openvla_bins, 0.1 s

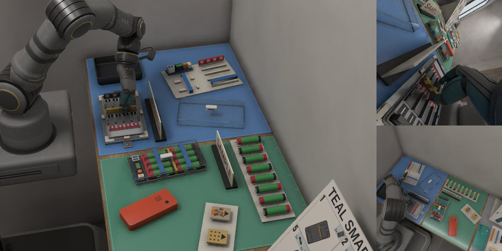R -181 -52 1599, -32 80 51, 20 58 -79, 10, tips 13 23 105, 13 55 105, 6 36 62. Base. Camera 1043, 1 -75 -66

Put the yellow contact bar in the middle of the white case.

128 126 126 128 128 128 41 128 127 128 128 128 128 128 128 128 128 128 128
